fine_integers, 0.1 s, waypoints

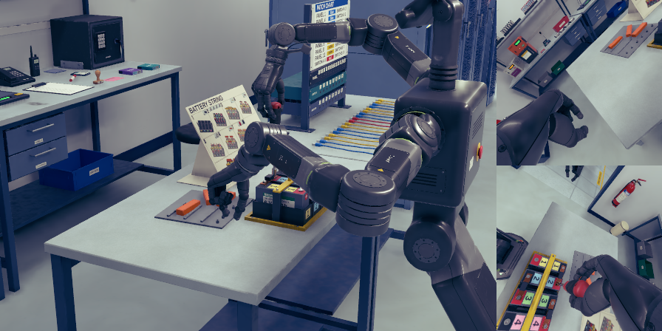R 492 -155 308, -9 -29 -95, 27 91 -31, 28, tips 15 26 124, 24 67 125, 7 69 125, -10 40 58, -21 41 53. L 366 372 200, 0 0 -100, -99 17 0, 6, tips 16 -32 124, 16 -62 126, 6 -43 74, -10 -40 66, -22 -39 59. Base. Camera -306 1658 792, 42 -85 -31, -90 -44 0
49203,-15476,30834,-4365,-30215,4740,2791,1495,2551,12388,2365,6742,12528,654,6944,12484,-970,4039,5832,-2140,4053,5294,36645,37153,20049,20257,-23948,0,600,1552,-3189,12395,1588,-6249,12572,620,-4329,7388,-983,-4038,6564,-2156,-3926,5949,0,0,0

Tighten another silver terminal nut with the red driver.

49440,-15484,30864,-14173,-26012,4128,1389,1646,3918,12033,2273,6144,12402,635,6223,12288,-975,4116,5666,-2122,4115,5204,36596,37196,20082,20259,-23946,6,550,1537,-3173,12397,1579,-6238,12567,612,-4333,7403,-984,-4035,6559,-2111,-3939,5877,20,42,-7
